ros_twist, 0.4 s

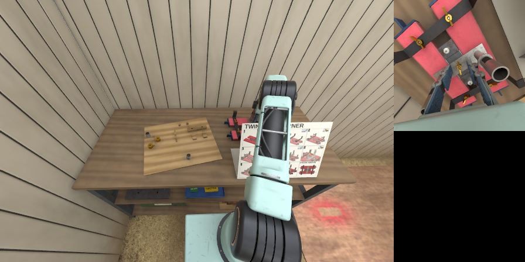R 641 -268 59, -1 -1 -100, -94 34 0, 43. Base. Head -2 48. Camera -2 132 728, 66 -2 -75, -3 -100 0

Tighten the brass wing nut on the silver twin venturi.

twist: {linear: {x: 0.000, y: 0.000, z: 0.000}, angular: {x: 0.00, y: 0.00, z: 0.01}}
gripper: {position: 0.000}
cmd_vel: {linear: {x: 0.000, y: 0.000}, angular: {z: 0.000}}
head: {pan: 0.00, tilt: 0.00}
